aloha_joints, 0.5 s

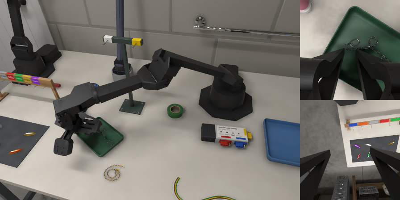R joints 0 -19 91 -1 109 3, 300 -471 322, -1 -1 -100, 6 100 -2, 66. L joints 52 59 35 17 99 53, 350 8 18, -36 0 -93, -1 100 0, 19. Camera 757 384 626, -69 -24 -68, -28 96 -5
[0.905, 1.034, 0.608, 0.289, 1.724, 0.925, 0.28, 0.008, -0.336, 1.585, -0.015, 1.903, 0.059, 1.00]

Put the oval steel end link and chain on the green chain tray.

[0.905, 1.034, 0.564, 0.292, 1.779, 0.936, 0.28, 0.008, -0.336, 1.585, -0.015, 1.903, 0.059, 1.00]
